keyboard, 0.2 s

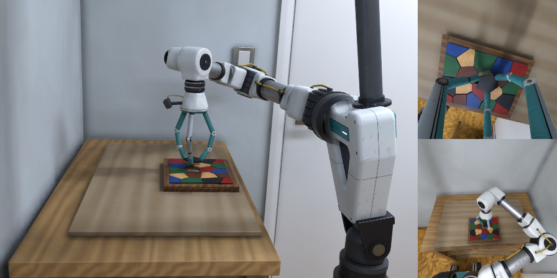R -31 409 1337, 0 100 0, 15 0 99, 42, tips 0 -27 199, 25 14 199, -23 14 199. Base. Camera 476, 1 25 97, 100 -4 0

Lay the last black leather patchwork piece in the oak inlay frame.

> f9 s2 x15
